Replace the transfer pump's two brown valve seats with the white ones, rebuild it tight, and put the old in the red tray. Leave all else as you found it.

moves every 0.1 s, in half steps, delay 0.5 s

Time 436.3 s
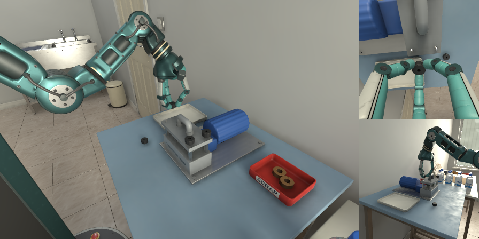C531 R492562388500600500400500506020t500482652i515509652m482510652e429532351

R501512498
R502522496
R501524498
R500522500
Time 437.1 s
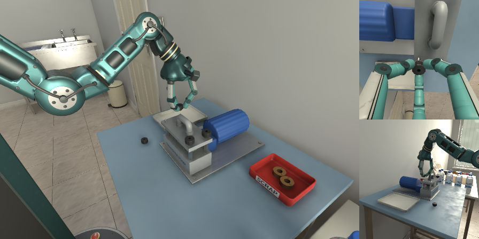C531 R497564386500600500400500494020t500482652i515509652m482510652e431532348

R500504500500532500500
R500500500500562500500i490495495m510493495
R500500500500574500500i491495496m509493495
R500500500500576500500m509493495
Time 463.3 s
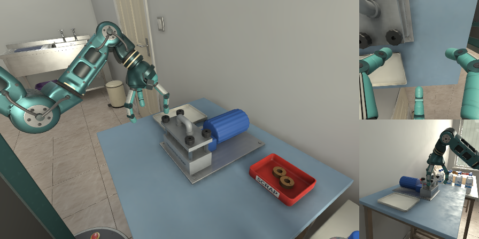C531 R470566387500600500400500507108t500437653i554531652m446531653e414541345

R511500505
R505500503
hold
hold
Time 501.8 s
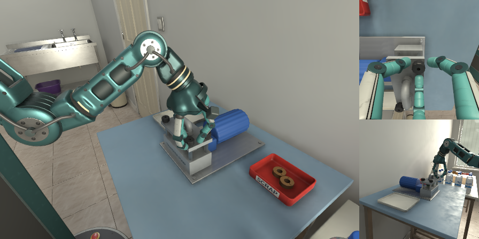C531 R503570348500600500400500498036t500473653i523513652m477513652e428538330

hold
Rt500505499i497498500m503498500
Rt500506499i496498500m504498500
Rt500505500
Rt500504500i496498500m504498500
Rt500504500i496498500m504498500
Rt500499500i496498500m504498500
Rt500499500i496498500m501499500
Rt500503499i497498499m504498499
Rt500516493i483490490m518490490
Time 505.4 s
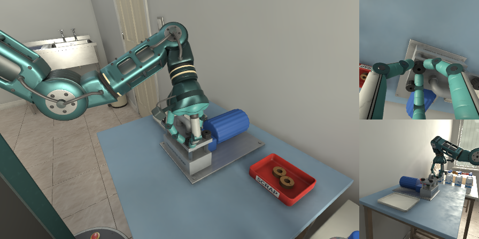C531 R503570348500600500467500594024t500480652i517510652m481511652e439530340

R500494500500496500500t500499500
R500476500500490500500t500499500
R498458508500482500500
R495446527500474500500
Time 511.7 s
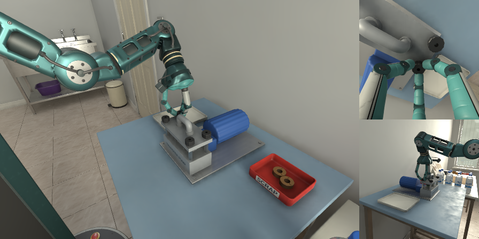C531 R497570386500600500451500587019t500482652i514508652m484509652e438521359

Rt500499500i501500500m499500500
Rt500499500i501501500m499501500
Rt500498499i501501499m499501499
Rt500498499i501501499m499501499
Rt500495500i506503499m496502499
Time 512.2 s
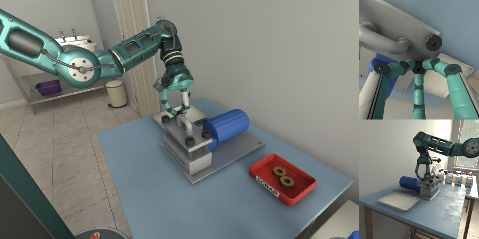C531 R497570386500600500455500589019t500482652i514508652m484509652e439521360

Ri507504500m496503500
R500500500t500497501i505503500m497502501
hold
R500500500500488500500
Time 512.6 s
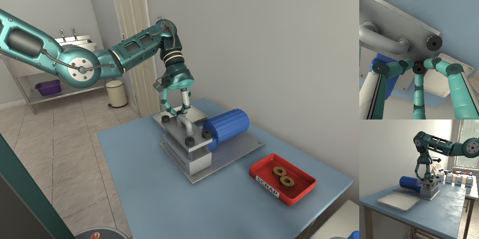C531 R497570386500600500455500589024t500479652i517510652m481511652e439521360

R500500500500458500500
R500502500500434500500
R498502499500426500500
R498500499500424500500
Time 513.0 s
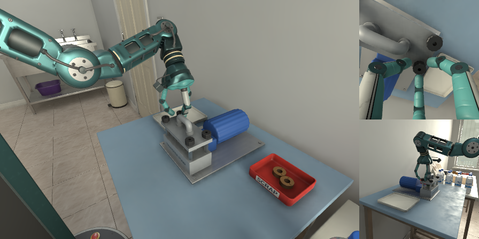C531 R497570386500600500455500589035t500475652i523513652m477513652e439521360

R498500499500424500500
R500500500501436498500
R501500498501464498500
hold
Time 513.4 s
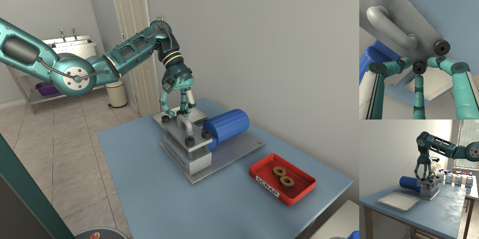C531 R497570386500600500427500568035t500475652i523513652m477513653e436525357

hold
hold
hold
hold
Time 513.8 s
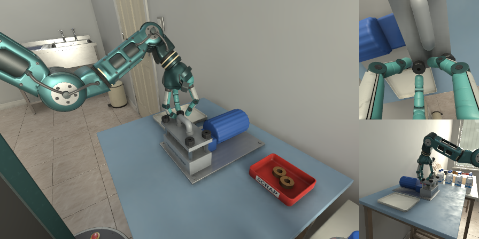C531 R497570386501600500403501524035t500475652i523513652m477513653e431531351

R497500501
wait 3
Rt500504500i497498500m504498500
Rt500505500
Rt500505500m505497500
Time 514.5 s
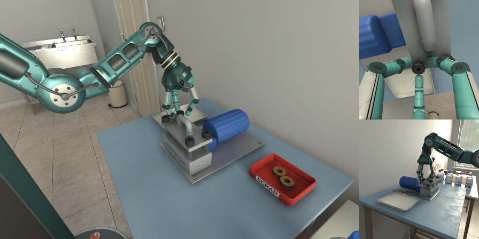C531 R497570386501600500403501523035t500475652i523513652m477513653e430532351

Rt500505500i497498500m505497500
Rt500499500i497498501m505497500
Rt500499500i497498501m501500500
Ri496498500
Ri495497500
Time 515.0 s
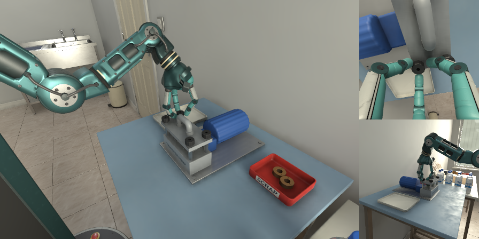C531 R497570386501600500403501523029t500478652i521512652m480512653e430532351

Ri495497500
Rt500504499i496498498m505497498
Rt500514494i484491490m517490491
Rt500523489i474485481m528484482
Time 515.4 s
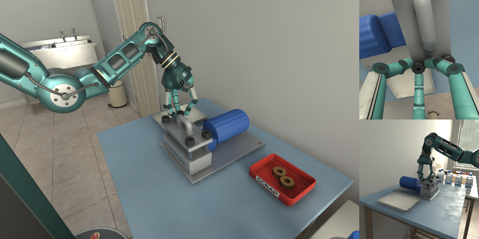C531 R497570386501600500403501523025t500478653i517510653m482510653e430532351

R502500501500512500500t500521489
R502498501500542500500t500522488i474485481m527484481
R502498501500566500500t500524486i472484479m530483478
R502498501500576500500t500527484i470482476m533481475
R502498501500578500500t500528483i468482474m534480473
R500498500500578500500t500527484
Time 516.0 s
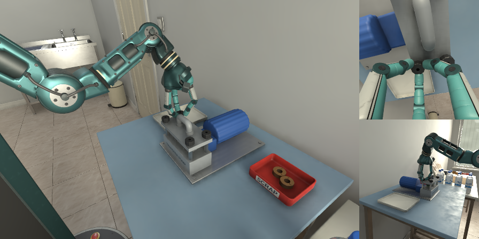C531 R497570386500600500403500523020t500480652i514508652m484509652e430532351

R501498498500566500500
R501498498500536500500
R501498498500512500500
hold
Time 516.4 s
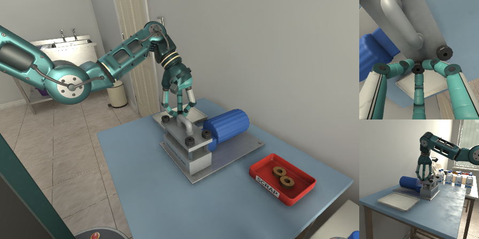C531 R497570386500600500421500561018t500481652i514508652m484509652e434527355

hold
Rt500517491i479488486m523487486
Rt500503499i496498498m504498498
Rt500499500i501500500m499500500
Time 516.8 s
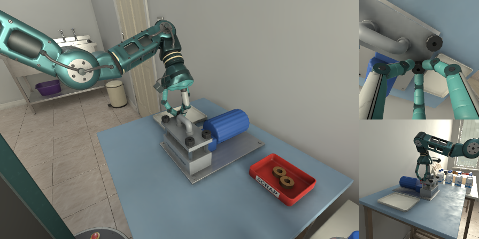C531 R497570386500600500454500589018t500481651i514508652m484509652e438521359

Rt500498500i501500500m499501500
Rt500498500i501500500m499501500
Rt500498499i501501499m499501499
Rt500495500i507504499m495503499
Ri508505500
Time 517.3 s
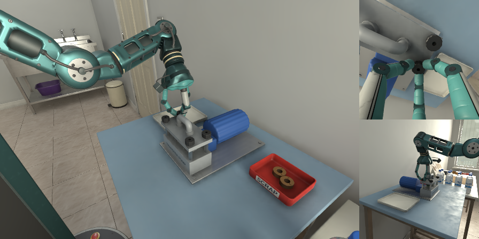C531 R497570386500600500454500589020t500481652i515509652m483510652e439521359

Ri506503500m496502500
Rt500498501i502501501
R500492500500498500500
R500478500500492500500
R503460495500486500500
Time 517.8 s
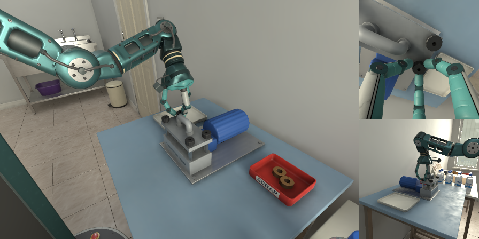C531 R497570386500600500455500589027t500477651i518510652m480511652e439521359

R510446480499478502500
R518446469499470502500
R521464464500468500500
R522484462500468500500
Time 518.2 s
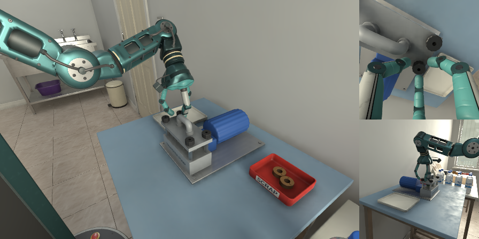C531 R497569386500600500455500589037t500473652i523513652m477513652e439521360

R520494465500466500500
R518496469500466500500
R518498469500466500500
R518500469500466500500
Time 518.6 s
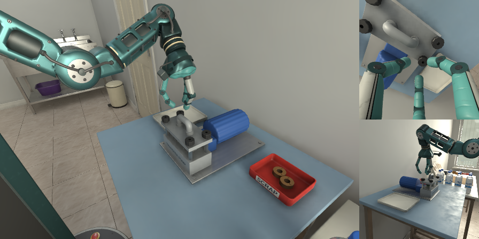C531 R499559382500600500441500581037t500473653i523513653m477513652e440521358

R518500469501466498500
R518500469501466498500
R518498469500466500500
R518500469500468500500
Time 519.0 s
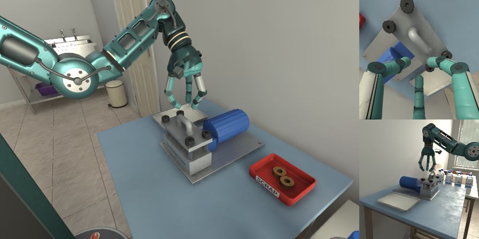C531 R504556375500600500422500563037t500473653i523513653m477513652e440525352

R518502469500468500500
R518506469500466500500
R518512469500466500500
R518524469501468498500
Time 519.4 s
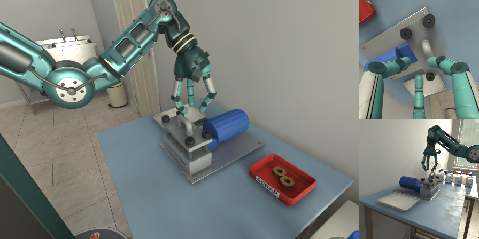C531 R508556368500600500409500541037t500473653i523513653m477513652e440527346

R515544474501472498500
R510554480500480500500
R505548491500490500500
R502536496
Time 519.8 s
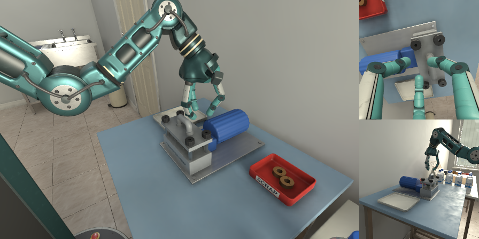C531 R512557361500600500401500516037t500473653i523513653m477513652e441529341

R500516500
hold
hold
hold
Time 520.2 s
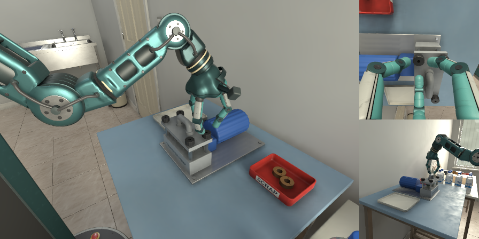C531 R515565355500600500400500495037t500473653i523513653m477513652e439531335

Rt500505500i496498500m503498501
Ri495497500
Rt500505500m504498500
Rt500505500i495497500m505497500
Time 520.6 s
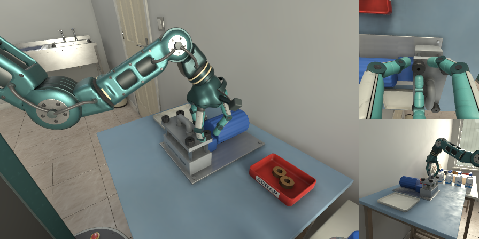C531 R515570355500600500400500494037t500473653i523513653m477513652e438532335

Rt500505500i495497500m505497500
Rt500501500i495497500m505497500
Ri499499500m505497500
Rt500510496i488493494m512493494
R500502500t500522489i476486483m524486484
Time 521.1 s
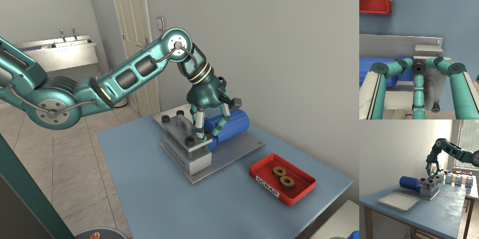C531 R515570355500600500400500494028t500478653i519511653m479512653e438532335

Rt500526486i470483478m529483478
R500500500500510500500t500522488i474485482m525486482
R500500500500538500500i475485483m524486483
R500500500500560500500
R500500500500568500500
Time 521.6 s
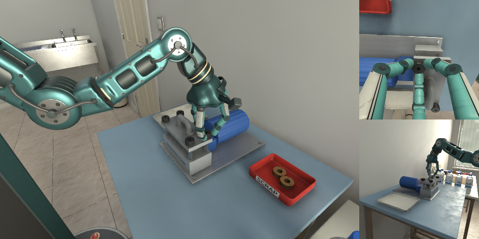C531 R515570355500600500400500494021t500480653i516509653m484509654e438532335

R500500500500570500500
R500498500500570500500
R500498500500568500500
R500500500500568500500
